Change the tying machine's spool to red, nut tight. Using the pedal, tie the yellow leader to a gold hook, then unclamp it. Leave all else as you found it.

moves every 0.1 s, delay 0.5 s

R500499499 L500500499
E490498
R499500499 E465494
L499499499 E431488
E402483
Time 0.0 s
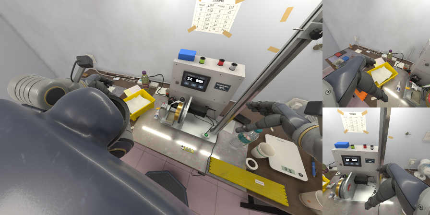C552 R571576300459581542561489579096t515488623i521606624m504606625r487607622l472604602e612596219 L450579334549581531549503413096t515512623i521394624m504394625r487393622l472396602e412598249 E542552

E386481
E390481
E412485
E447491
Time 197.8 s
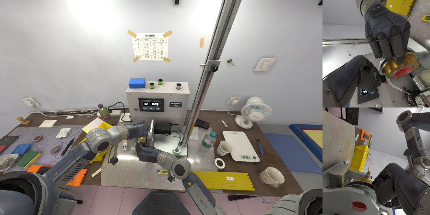C545 R475636315462536585407486465000t521544580i518547624m506543575r490540566l478539559e564632222 L475623333503566575400505499005t516468624i517442625m507455562r490457556l478458551e394610247 E503546

Ri499502501 Lm500500502r500501503
Lt502502500i499497500m500500502l501501502
Li498499500m500501502r500500502l501500502
R502504511i499503501 Lt502500500m500500502
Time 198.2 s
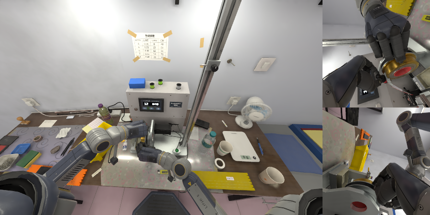C545 R476636315462537585408486465000t521544580i517547624m506543575r490540566l478539559e564632222 L475623333503565576400505499005t516468624i517441625m507455563r490457556l478458551e394610247 E503546

Lt501497500i500503500m500500502r500500501
Lt500492499i501509499r500500501l500500501
Lt500487497i502514497
R501504512 Lt497487497i502513496m500500501r500500501
hold
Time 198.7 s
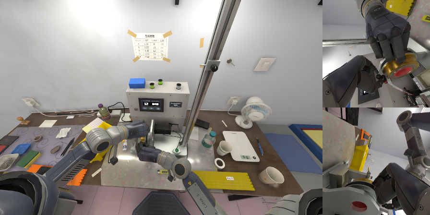C545 R476636315462536585408486465000t521544580i517547624m506543575r490540566l478539559e564632223 L475622333503565576400505499011t518472623i516436625m507455566r490458559l479459554e394610247 E503546

Ri499503501 Lt497488497i502512496
Li503512496
Lt498487497i504513496
Lt497486497i504513496l500500501
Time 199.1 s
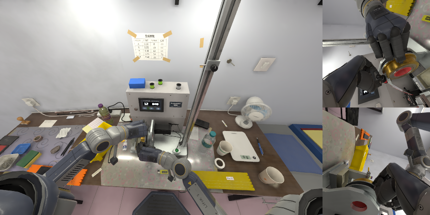C545 R476636315462536585408486464000t521544580i517547624m506543575r490540566l478539559e564632223 L475623333503565576400505499005t518469623i516441625m507455568r490458560l478459555e394610247 E503546

Lt498485497i503513496m500500501
Lt500485497i502513496
Lt502485497i500513496
Ri499504501 Lt497496500i502502500
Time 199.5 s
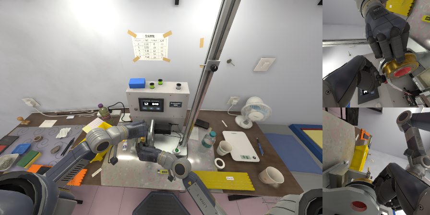C545 R476636315462536585408486464000t521544580i517547624m506543575r490540566l478539559e564632223 L475623333502565576400505499005t515469624i517442625m507455568r490458561l478459555e394610247 E503546

Lt497499500i503500500
Lt496501500i504498500
Ri499505502 Lt498502499i502497499r500500501
Lt503505500i496494500
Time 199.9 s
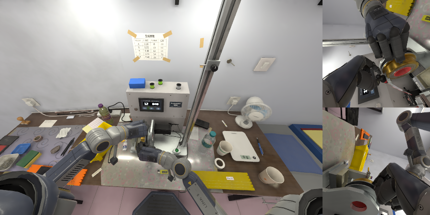C545 R476636315462536585408486464000t521544580i517547624m506543575r490540566l478539559e564632223 L475623333502565576400505499001t508466624i525445625m507455569r490458561l478459556e394610247 E503546

Lt510507500i490493500
Ri499503501 Lt514505500i487494500
Lt511501499i491499500
Ri499502501 Lt506495498i497505499
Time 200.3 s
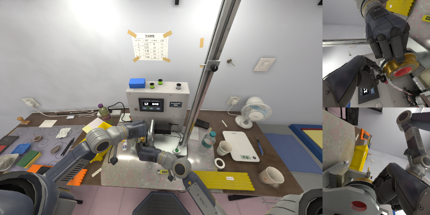C545 R476636315462536585408486465000t521544580i517547624m506543575r490540566l478539559e564632223 L475622333503565576400505499001t503466624i529445625m507455569r490458561l478459556e394610247 E503546

Ri499504501 Lt502489498i501512498
Lt500486498i502514497
Ri499502501 Lt497488498
Ri499503501 Lt497488497i502512496
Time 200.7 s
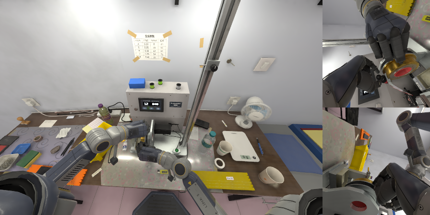C545 R476636315462536585408486464000t521544580i517548625m506543575r490540566l478539559e564632223 L475622333503565576400505499010t515472624i518437625m507455569r490458562l478459556e393610247 E503546

Ri499502501 Lt497488496
Ri499504501 Lt497487496i503512495
Lt498486496i504513495
Ri499503501 Lt498485497
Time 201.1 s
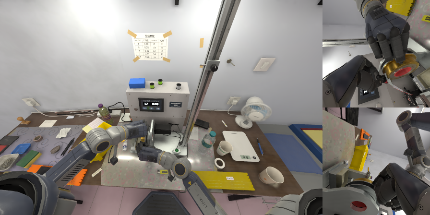C545 R476636315462536585408486464000t521544580i517548624m506543575r490540566l478539559e564632223 L475622333503565576400505499005t518468624i516442626m507455569r490458562l478459556e394610247 E503546

Li502513496
Ri499502501 Lt501485497i500513496
Ri499504501 Lt502485497
Lt497498500i502500500
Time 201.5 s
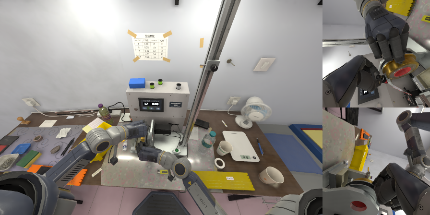C545 R476636316462536585408486464000t521544580i517548624m506543575r490540566l478539559e564632223 L475623333502565576400505499004t514468624i519442625m507455569r490458562l478459556e393610247 E503546

Ri499503501 Lt496501500i504497500
Ri499505501 Li504496500
Lt501504499i500495500
Ri499504501 Lt508506499i493493500
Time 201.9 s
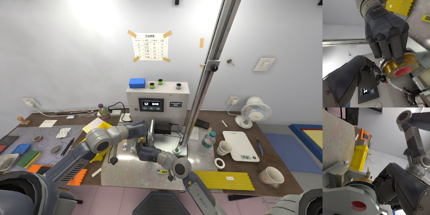C545 R476636316462536585408486465000t521544580i517547624m506543575r490540566l478539559e564632223 L475623333502565576400505499000t507465624i525446625m507455569r490458562l478459556e394610247 E503546

Lt513506500i487494500
Lt513504500i489496500
R501506511i499505501 Lt508498500i494503500
Ri499506502 Lt503491498i499510498
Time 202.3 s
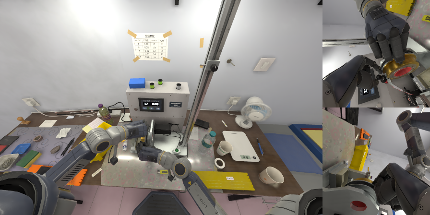C545 R476636316462536585408486465000t521544580i517548625m506543575r490540566l478539559e564632223 L475622333503565576400505499001t503466624i529444625m507455569r490458562l478459556e393610247 E503546

Lt500486497i501514497
Lt497488497i502513497
Ri499504501
Lt497488497i503512496
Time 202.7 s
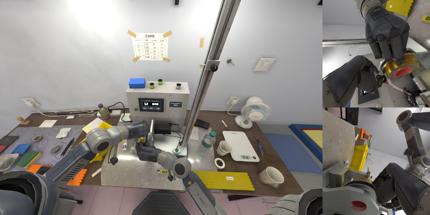C545 R476636316462536585408486465000t521544580i517547624m506543575r490540566l478539559e564632223 L475622333503565576400505499011t517472624i516437625m507455569r490458562l478459556e394610247 E503546

Lt497487496
Ri499505501 Lt497486496i504512495
Lt497485496
Ri499507502 Lt498485497i503513496
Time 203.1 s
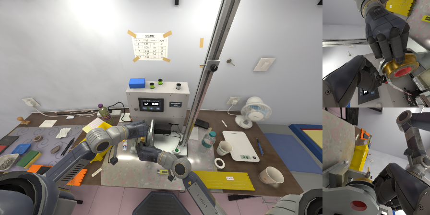C545 R476636316462536585408486465000t521544580i517549625m506543575r490540566l478539559e564632223 L475623333503565576400505499005t518469624i516442626m507455569r490458562l478459556e393610247 E503546

Ri499503501 Lt500485497
Ri499502501 Lt502485497i500513496
Lt497497500i502501500
Lt496499500i504498500
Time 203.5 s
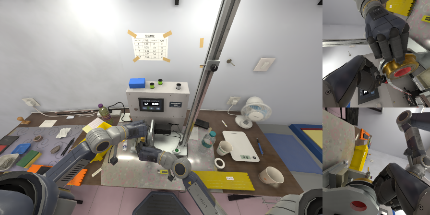C545 R476636316462536585408486464000t521544580i517549624m506543575r490540566l478539559e564632223 L475623333502565576400505499004t513468624i520443625m507455569r490458562l478459556e393610247 E503546

Ri499504501 Lt496501500i504497500
Ri499503501 Lt499502500i501496500
Ri500501500 Lt505506500i495493500
Ri499502500 Lt511507500i489493500
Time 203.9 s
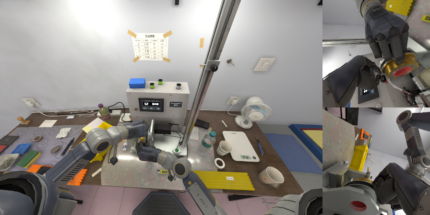C545 R476636316462536585408486465000t521544580i517549624m506543575r490540566l478539559e564632223 L475623333502565576400505499000t507465624i526447625m507455569r490458562l478459556e394610247 E503546

Ri500499499 Lt514505500i488495500
Ri500498499 Lt510500499i492500500
Ri500496499 Lt505493499i498507499
Ri501496499 Lt501488497i501513497
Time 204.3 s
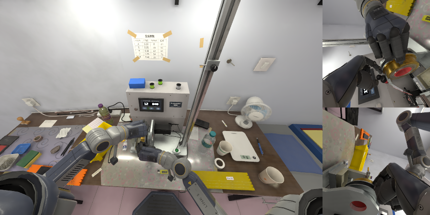C545 R476636316462536585408485464000t521544580i517549625m506543575r490540566l478539559e564632223 L475622333503565576400505499002t504467624i529443625m507455569r490458562l478459556e393610247 E503546

Ri501495498 Lt500487497i502514497
Ri500497499 Lt497489497
Ri501496498 Lt497488497i502512496
Ri501495498 Lt497488497i503512495
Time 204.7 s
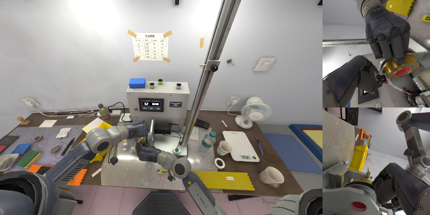C545 R475636315461536585408485464000t521544580i517548624m506543575r490540566l478539559e564632223 L475622333503565576400505499009t518471624i516438625m507455569r490458562l478459556e394610247 E503546

Ri501494498 Lt497487496i503513495
Lt497486496i503513495
Ri501492497 Lt499485497i503513496
Ri502490495 Lt499485497i502513496
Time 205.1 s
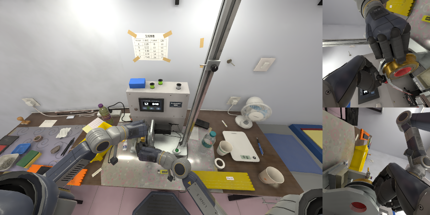C545 R475636315461536585408485464000t521544580i517547624m506543575r490540566l478539559e564632223 L476622333503565576400505499005t517469624i516442626m507455569r490458562l478459556e394610247 E503546

Lt501485497i501513496
Li498513496
Lt497499500i503501500
Lt495502500i504498500
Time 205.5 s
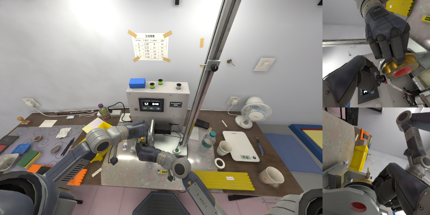C545 R475636315461536585408485464000t521544580i517546624m506543575r490540566l478539559e564632223 L475623333503566576400505499003t512467624i521443625m507455569r490458562l478459556e394610247 E503546

Lt496502500i503497500
Ri501491496 Lt502505500i498494500
Lt509507500i491493500
Lt514506500i487494500
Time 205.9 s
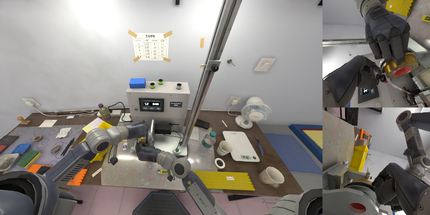C545 R475636315461536585408485464000t521544580i518545623m506543575r490540566l478539559e565632224 L475623333503565576400505499000t507464624i526446626m507455569r490458562l478459556e394610247 E503546

Ri502490495 Lt512502500i490498500
Lt506497499i495504499
Lt502490498i500511498
Lt500486497i502514497
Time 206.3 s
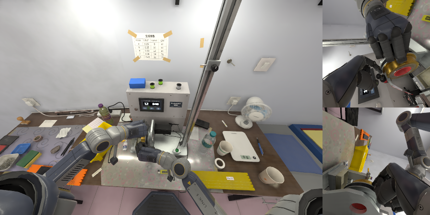C545 R475636315461536585408485464000t521544580i518545623m506543575r490540566l478539559e564632223 L475622333503565576400505499004t505468624i527441626m507455569r490458562l478459556e394610247 E503546

Lt497489497i502513496
Lt497489497i502513496
hold
Lt497488497i503513496
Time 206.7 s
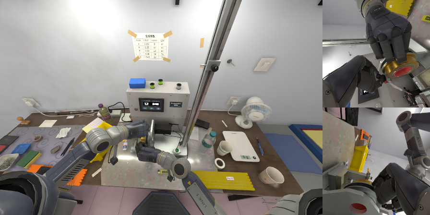C545 R475636315461536585408485464000t521544580i518545623m506543575r490540566l478539559e564632223 L476622333503565576400505499007t518470623i516439625m507455569r490458562l478459556e394610247 E503546

Li504513495
Lt497487497i504514495
Lt498486497i503514495
Lt500486497i501514495
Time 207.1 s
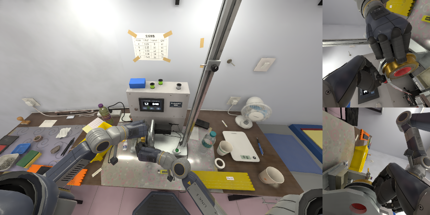C545 R475636315461536585408485464000t521544580i518545623m506543575r490540566l478539559e564632224 L476623333503565576400506499005t516468624i516441626m507455569r490458562l478459556e394610247 E503546

hold
Lt498500500i502502500
Lt497502500i504499500
Lt496503500
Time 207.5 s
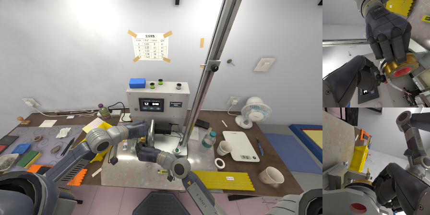C545 R475636315461536585408485464000t521544580i518545623m506543575r490540566l478539559e564632224 L476623333503565576400505499003t511467624i521442626m507455569r490458562l478459556e394610247 E503546

Lt500504500i500497499
Lt506506500i494495500
Lt511505500i489495500
Lt512503500i490497500
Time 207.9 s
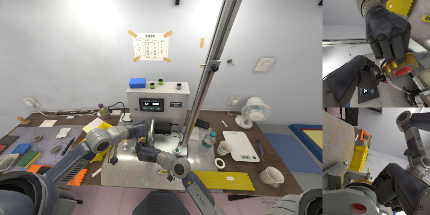C545 R475636315461536585408485464000t521544580i518545623m506543575r490540566l478539559e564632224 L476623333503565576400505499001t507465624i526443626m507455569r490458562l478459556e394610247 E503546

Lt507499499i494502499
Lt503492498i499508498
Lt500487497i501513497
Lt497488498i502514497
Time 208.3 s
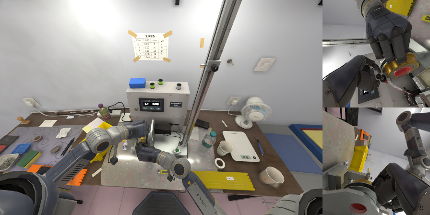C545 R475636315461536585408485464000t521544580i518545623m506543575r490540566l478539559e564632224 L476622333503565576400505499008t509470624i524439626m507455569r490458562l478459556e394610247 E503546

hold
hold
hold
Lt499489497
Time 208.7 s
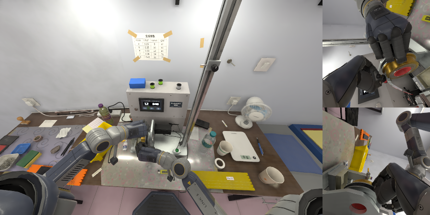C545 R475636315461536585408485464000t521544580i518545623m506543575r490540566l478539559e564632223 L476622333503565576400505499006t518468623i516440625m507455569r490458562l478459556e394610247 E503546

hold
Li503513495
hold
Lt499488496
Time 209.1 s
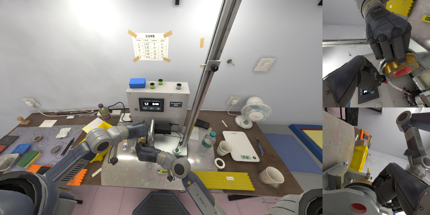C545 R475636315461536585408485464000t521544580i518545623m506543575r490540566l478539559e564632224 L476623333503565576400506499005t516468624i516441626m507455569r490458562l478459556e394610247 E503546

Lt500500499i501501500
Lt500502500i501498500
Lt500505500i501496499
Li500497499
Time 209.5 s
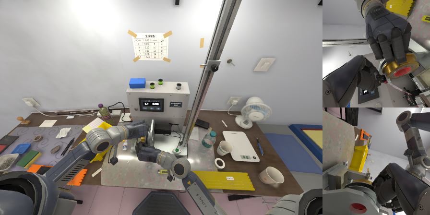C545 R475636315461536585408485464000t521544580i518545623m506543575r490540566l478539559e564632224 L476622333503565576400506499004t515468624i517441626m507455569r490458562l478459556e394610247 E503546

Lt501503500i498498500
Lt504501500i497499500
Lt504500500i497500500
Lt503498500i498502500
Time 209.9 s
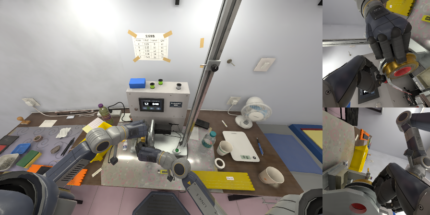C545 R475636315461536585408485464000t521544580i518545623m506543575r490540566l478539559e564632224 L476622333503565576400505499007t515470624i519439626m507455569r490458562l478459556e394610247 E503546

Lt501494499i500506499
Lt500488498i502512498
Lt500486497i502514497
Lt497489498
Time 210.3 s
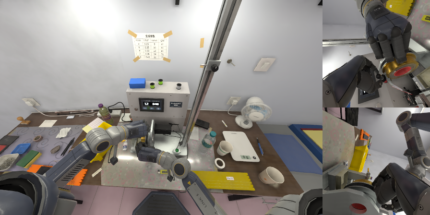C545 R475636315461536585408485464000t521544580i518545623m506543575r490540566l478539559e564632223 L475622333503565576400505499012t517473624i516437625m507455569r490458562l478459556e394610247 E503546

hold
Li502512496
hold
hold
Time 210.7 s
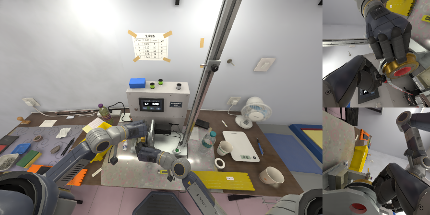C545 R475636315461536585408485464000t521544580i518545623m506543575r490540566l478539559e564632223 L476622333503565576400505499005t518468623i516440625m507455569r490458562l478459556e394610247 E503546

hold
hold
Li502513496
hold
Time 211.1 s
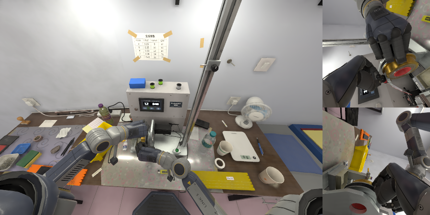C545 R475636315461536585408485464000t521544580i518545623m506543575r490540566l478539559e564632224 L476623333503565576400505499005t516468624i516441626m507455569r490458562l478459556e394610247 E503546

Lt502491497i502510496
Lt502498499i501503498
Lt501504499i500497499
Lt500505500i500496500
hold
Lt499502500
Li501500500
Li500501500
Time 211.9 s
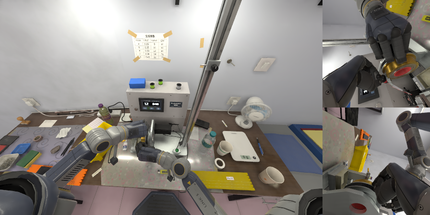C545 R475636315461536585408485464000t521544580i518545623m506543575r490540566l478539559e564632224 L476622333503565576400505499005t517468624i516440625m507455569r490458562l478459556e394610247 E503546

Lt500499500i500499500m500500501r500501501l500501501
Lt499499501i499498500m499500502r500500502l501502503
Li499498500
Lm500500502r499500502l501501502
L502502504t499499500m500500502l500500501
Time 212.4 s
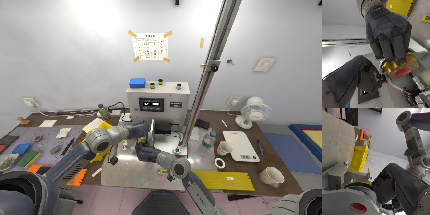C545 R475636315461536585408485464000t521544580i518545623m506543575r490540566l478539559e564632223 L476622333503565576400505499011t517473623i516437625m507455570r490458562l478460556e394610247 E503546

Lr500501501
Lm500501501r500501501
Lm500501501
Lr500501501
Lm500500501
hold
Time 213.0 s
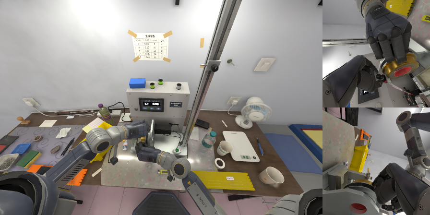C545 R475636315461536585408485464000t521544580i518545623m506543575r490540566l478539559e564632224 L476623333503565576400505499011t516472624i515435625m506455572r490458565l479461559e394611248 E503546

hold
L501502504
L501503506
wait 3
L501501501
L501500500
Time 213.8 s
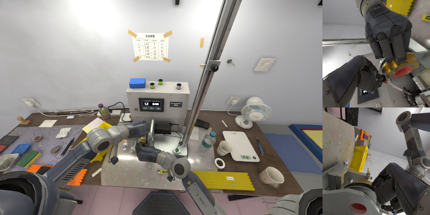C545 R475636315461536585408485464000t521544580i518545623m506543575r490540566l478539559e564632224 L476623334503565576400505499011t515471624i515435625m506456574r490460566l479461559e394611248 E503546

hold
hold
L502501502
hold
Lt500496500i500504500
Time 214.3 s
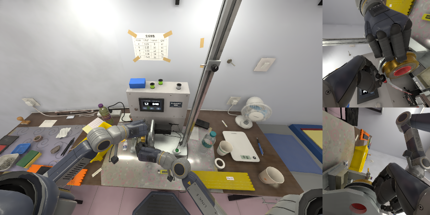C545 R475636315461536585408485464000t521544580i518545623m506543575r490540566l478539559e564632223 L476623334503565576400505499011t515471624i515435625m506456574r490460566l479461559e394611248 E503546

Lt500495500i500505500
Li500505500
Lt500501500i500505500
Lt500498500i500501500
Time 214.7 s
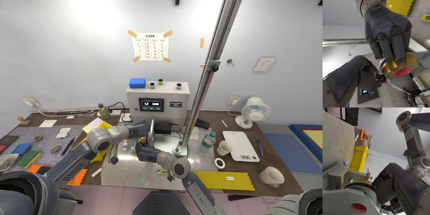C545 R475636315461536585408485464000t521544580i518545623m506543575r490540566l478539559e564632223 L476623333503565576400505499011t515471624i515435625m506456574r490460566l479461559e394611248 E503546

Lt501493498i501505498m500500499r500500499
Lt501488497i501509497m500500497r500500497l501499498
Lt501486496i502511496
Lt501488496m500500497r500500497l501499497
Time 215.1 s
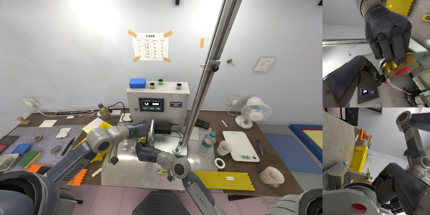C545 R475636315461536585408485464000t521544580i518545623m506543575r490540566l478539559e565632224 L476623333503565576400505499006t515469625i515439626m506456574r490460566l479461559e394611248 E503546

Lt501487496m500500497r500500497
Lm500500497l500500498
Lt501488497m500500497r500500497l500500498
hold
Lm500500497r500499497l500499498
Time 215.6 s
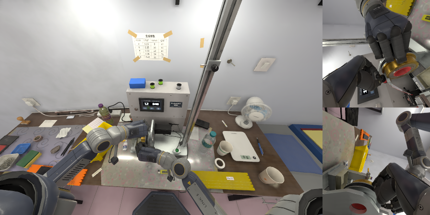C545 R475636315461536585408485464000t521544580i518545623m506543575r490540566l478539559e565632223 L476623333503565576400505499004t515468624i516441625m506456572r490460563l479460557e394611248 E503546

hold
Lm500500497r500499498l500499498
hold
Lm500499497r500499498l500499498
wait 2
Lr499498499
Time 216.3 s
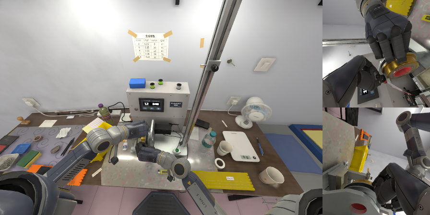C545 R475636315461536585408485464000t521544580i518545623m506543575r490540566l478539559e564632223 L476623333503565576400505499004t515468624i516441625m507456566r490459558l478459553e394611248 E503546

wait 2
Lt501494498i501505498m500500501r500501501l500500501
Lt500504500i500496500m500500502r501502502l500501502
Lt500505500i500495500m500500503r501501503
Ll501501502
Lt501502500i499498500m500500502r500500502
Lm500501502l501500502
Lt501499500i499502500r500501502
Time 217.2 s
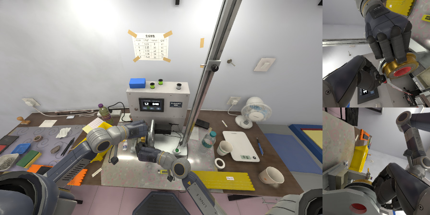C545 R475636315461536585408485464000t521544580i518545623m506543575r490540566l478539559e564632223 L476623333503565576400505499006t515469624i516441625m507455563r490457556l478458551e394611248 E503546

Lt501494499i501506499m500500502
Lt501487498i502512498
Lt501484497i502515497
Lt498486497i502514496
Lt497487496l500500501
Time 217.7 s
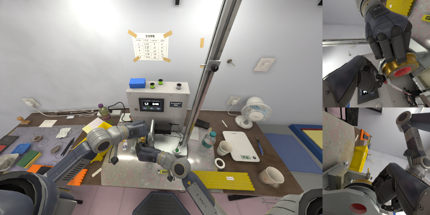C545 R475636315461536585408485464000t521544580i518545623m506543575r490540566l478539559e564632223 L476623333503565576400505499012t516473624i515436625m507455567r490458560l479459554e394611248 E503546

Lt497486496i503514495r500500501
Lt498485496i503514495m500500501
Li503514495
Lt500484497i503514495
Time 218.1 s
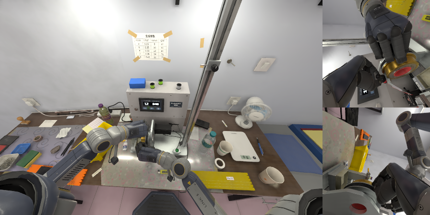C545 R475636315461536585408485464000t521544580i518545623m506543575r490540566l478539559e564632224 L476623333503565576400506499005t516468625i516441625m507455568r491459561l479459555e394611248 E503546

Lt501483497i503515495
hold
L501501503i499515495
Lt497499500i502501500
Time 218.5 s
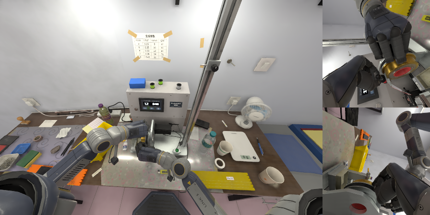C545 R475636315461536585408485464000t521544580i518545623m506543575r490540566l478539559e564632224 L476623333503566576400505499004t511468624i518442626m507455569r491459562l478459556e394611248 E503546

Lt496502500i504499500
Lt496503500i503497500
Lt500505500i500496500
Lt506507500i493493500
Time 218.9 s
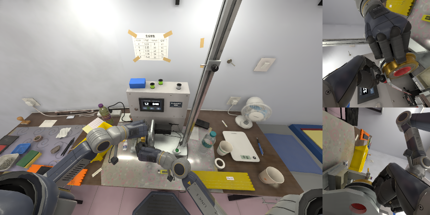C545 R475636315461536585408485464000t521544580i518545623m506543575r490540566l478539559e565632224 L476623333503565576400505499000t506464625i525445625m507455569r491459562l478459556e394611248 E503546

Lt512507500i489494500
Lt512505500i489496500
Lt508499499i494502499
Lt504491498i499509498
